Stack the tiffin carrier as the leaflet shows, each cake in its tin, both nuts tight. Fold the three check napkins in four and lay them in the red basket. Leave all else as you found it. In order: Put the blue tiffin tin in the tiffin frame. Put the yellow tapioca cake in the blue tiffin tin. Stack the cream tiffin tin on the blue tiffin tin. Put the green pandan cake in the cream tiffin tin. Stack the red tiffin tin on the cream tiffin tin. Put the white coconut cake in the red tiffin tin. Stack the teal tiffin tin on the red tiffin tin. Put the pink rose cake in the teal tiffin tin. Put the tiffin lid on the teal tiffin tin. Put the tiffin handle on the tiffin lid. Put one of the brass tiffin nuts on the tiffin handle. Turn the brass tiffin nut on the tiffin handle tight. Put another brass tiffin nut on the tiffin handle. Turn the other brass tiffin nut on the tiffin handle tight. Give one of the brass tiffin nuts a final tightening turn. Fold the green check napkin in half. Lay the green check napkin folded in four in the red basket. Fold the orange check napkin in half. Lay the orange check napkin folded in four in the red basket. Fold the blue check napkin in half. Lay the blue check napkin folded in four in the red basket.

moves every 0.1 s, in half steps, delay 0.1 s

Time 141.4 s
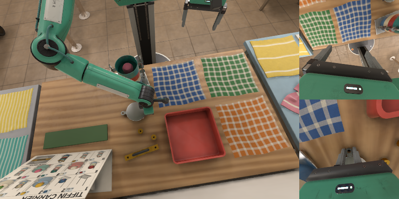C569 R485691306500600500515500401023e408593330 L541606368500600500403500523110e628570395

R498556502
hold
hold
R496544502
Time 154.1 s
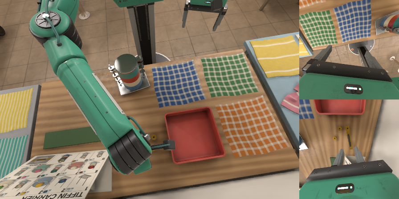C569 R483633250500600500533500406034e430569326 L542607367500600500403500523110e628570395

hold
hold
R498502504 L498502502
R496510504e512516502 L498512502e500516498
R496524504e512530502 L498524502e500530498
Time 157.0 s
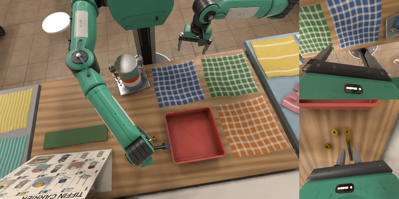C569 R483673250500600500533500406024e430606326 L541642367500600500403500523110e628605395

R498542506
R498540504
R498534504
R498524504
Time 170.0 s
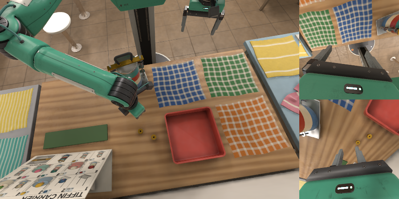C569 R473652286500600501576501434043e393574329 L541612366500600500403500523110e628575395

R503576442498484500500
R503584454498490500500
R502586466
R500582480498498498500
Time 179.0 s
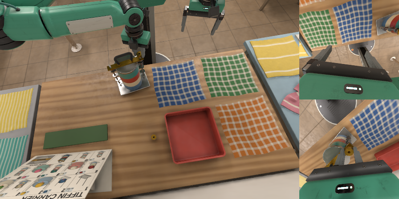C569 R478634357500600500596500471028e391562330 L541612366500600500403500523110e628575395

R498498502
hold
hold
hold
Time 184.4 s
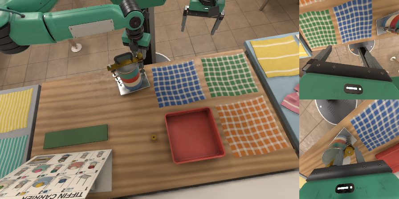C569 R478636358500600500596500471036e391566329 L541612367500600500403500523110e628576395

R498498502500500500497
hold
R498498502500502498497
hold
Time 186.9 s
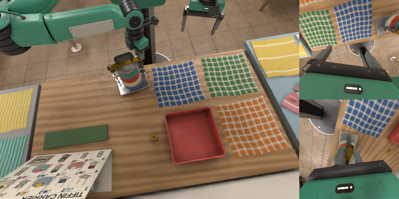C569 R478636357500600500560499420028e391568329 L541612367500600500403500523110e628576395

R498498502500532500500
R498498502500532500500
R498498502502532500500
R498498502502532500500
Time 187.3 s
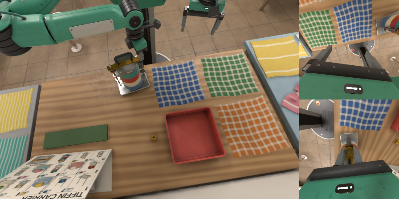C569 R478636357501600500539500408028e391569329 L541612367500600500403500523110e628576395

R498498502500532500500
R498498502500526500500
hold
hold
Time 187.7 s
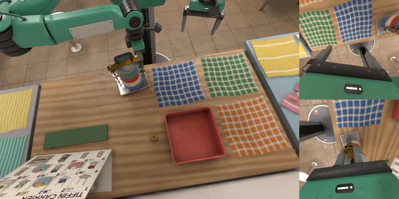C569 R478636357501600500523500403028e390569329 L541612366500600500403500523110e628576395

hold
R498498504500516500500
R498498502500546500500
R498500502500568502500
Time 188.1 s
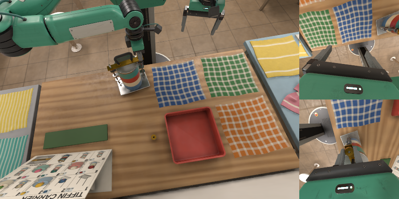C569 R478636357501600500502500400028e390569329 L541612366500600500403500523110e628576395

R498500502500578502500
R498498502500578500500
R498498502500578500500
R498498502500562500500
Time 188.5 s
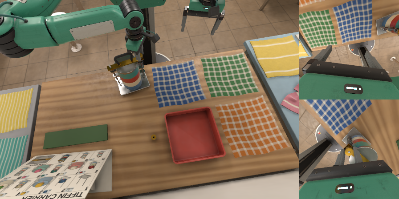C569 R478636357500600500455500411028e390571329 L541612366500600500403500523110e628576395

R498498504500532500500
hold
hold
R498498504500498500516e496542502
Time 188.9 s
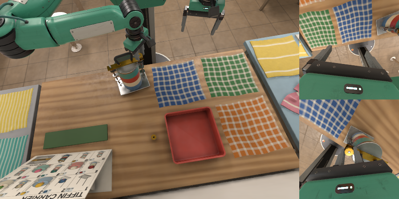C569 R478636357500600500442500418028e390571329 L541612366500600500403500523110e628576395

Re490582504
Re492578506
hold
R498500500
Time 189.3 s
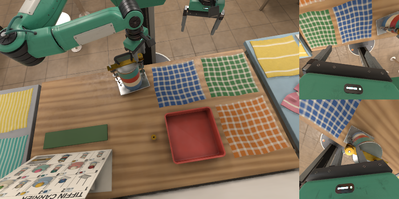C569 R478636357500600500443500418044e389584330 L541612366500600500403500523110e628575395

hold
hold
hold
R498498502500500500496
hold
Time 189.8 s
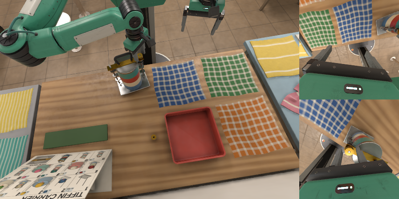C569 R478636357500600500443500418040e389584330 L541612367500600500403500523110e628575395

R498498502500500500495
hold
hold
R500502502
R500504502500494500500
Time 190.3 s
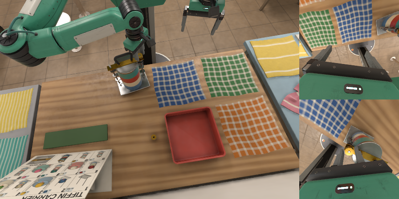C569 R478636357500600500443500418035e390584330 L541612367500600500403500523110e628575395

R498504502500460500500
R498500502500424498500
R498498502500404498500
R498498502500398500500
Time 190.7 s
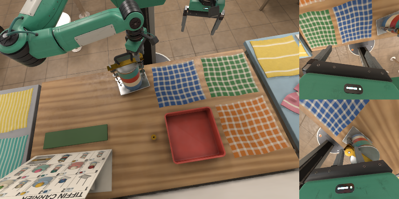C569 R478637357500600500476500403035e389583330 L541612366500600500403500523110e628575395

R498498502500400500500
R498498502500398498500
R498498502500400498500e498486500
R498500502498400498500
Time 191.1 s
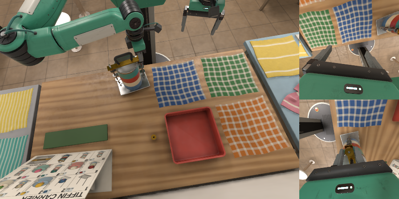C569 R478637357500600500546500411035e389581330 L541612366500600500403500523110e628575395

R498498502498398500500
R498500502500406500500
R500498502500440500500
R500498502500476500500
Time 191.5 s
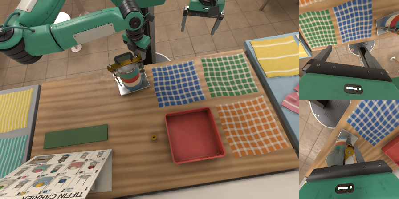C569 R478637357500600500592500460035e390580330 L541612367500600500403500523110e628575395

R498498502
hold
hold
hold
R498498502500500500496
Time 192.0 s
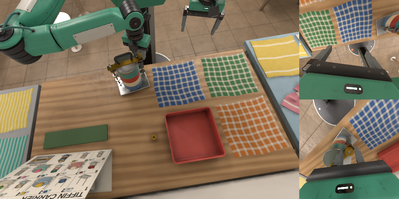C569 R478637357500600500593500464035e390579330 L541612367500600500403500523110e628575395

hold
R498498502500500500496
hold
R498498502500500500497
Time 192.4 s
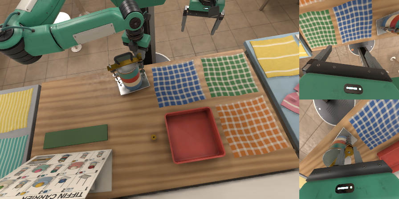C569 R478637357500600500593500464027e390579330 L541612366500600500403500523110e628575395

hold
R498498502500524500500
R498498502500564500500
R498500502500592500500
R498500502500604500500e500506502
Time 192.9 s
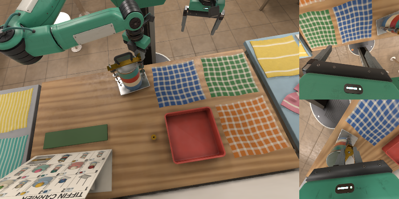C569 R478637357500600500574500432027e389581330 L541612367500600500403500523110e628575395

R498498502500606500500
R498498502500606500500
R498498502500604500500
R498498502500604500500
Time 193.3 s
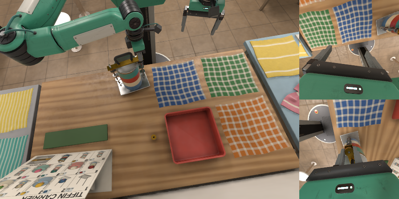C569 R478637357500600500507500400027e389583330 L541612366500600500403500523110e628575395

R498498502500604500500e498506500
R498498502500604502500
R498498502502584502500
R498498502500542500500
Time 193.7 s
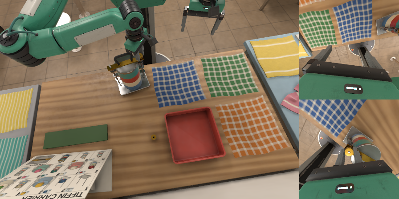C569 R478637357500600500441500419027e389584330 L542612366500600500403500523110e628575395

hold
hold
R498498502500500500508
hold
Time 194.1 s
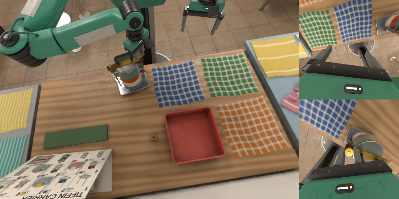C569 R478637357500600500437500422034e389585330 L541612367500600500403500523110e628575395

hold
hold
R498500502500492500500
R500500502500458500500
R500498502500420500500
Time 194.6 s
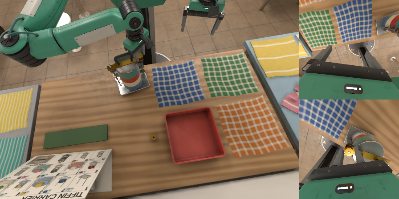C569 R478637357500600500446500416035e390584330 L541612367500600500403500523110e628575395

R498498502500398498500
R498498502500394498500
R498500502500396500500e498486498
R498498502500396500500
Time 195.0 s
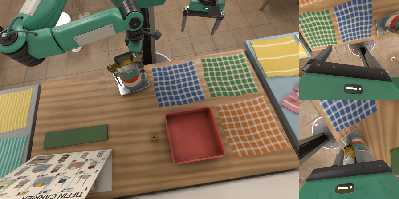C569 R478637357500600500507500400035e390582330 L541612367500600500403500523110e628575395

R498498502500394500500
R498498502500394498500
R498500502500394498500
R498500502500402500500
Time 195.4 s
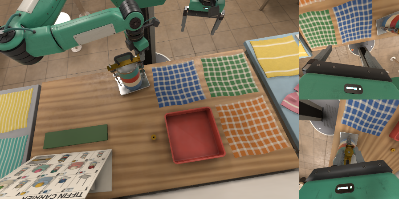C569 R478637357500600500574500433035e389580330 L541612367500600500403500523110e628575395

R498498502498436500500e500486498
hold
hold
hold
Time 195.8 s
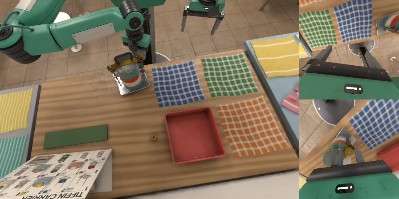C569 R478637357500600499594500465035e390579330 L542612367500600500403500523110e628575395

R498500502500500500496
hold
R498498502500500500496
hold
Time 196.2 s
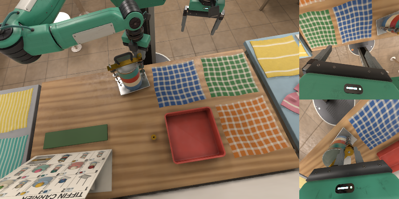C569 R478637357500600500594500465029e390579330 L541612366500600500403500523110e628575395

R500498502500500500496
hold
R500498502500508500500
R500498502500542500500
R498498502500580500500
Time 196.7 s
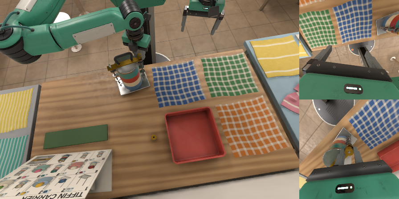C569 R478637357500600500585500447028e390579330 L541612367500600500403500523110e628575395

R500498502500602500500
R500498502500604500500
R500498502502604500500
R500498502502606500500
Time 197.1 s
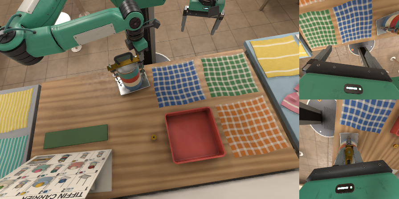C569 R478637357500600500536500407028e390582330 L541612367500600500403500523110e628575395

R500498502500606500500e500508502
R500498502500606500500
R500498502500604500500
R500498502500598500500
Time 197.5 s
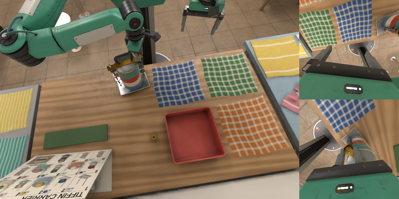C569 R478637357500600500462500408028e389584330 L541612367500600500403500523110e628575395

R500498502500564500500
hold
R500498502500504500500
hold
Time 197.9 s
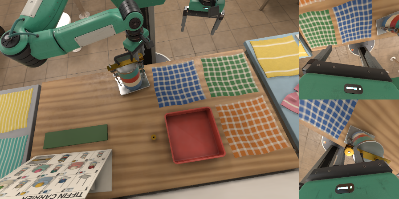C569 R478637357500600500437500422028e389585330 L541612367500600500403500523110e628575395

hold
R500498502500498500515
R500498502500498500507
R498498502500492500500
R498498502500458500500e498488498
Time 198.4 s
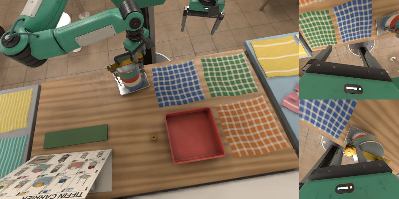C569 R478637357500600500439500421035e390585330 L542612366500600500403500523110e628575395

R498498502500420498500
R498498502498400498500
R498500502498396500500
R498500502500396500500
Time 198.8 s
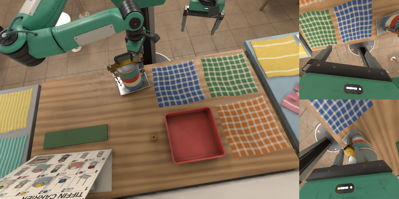C569 R478637357500600500489500401035e390583330 L541612367500600500403500523110e628575395

R498498502500394500500
R498498502500394498500
R498498502500394498500e500484500
R498498502500394500500
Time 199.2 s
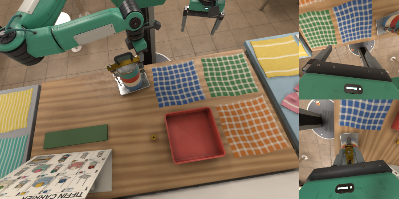C569 R478637357500600500568500426035e389581330 L541612366500600500403500523110e628575395

R498498502498402500500
R498498502500438500500
R498498502500474500500
hold
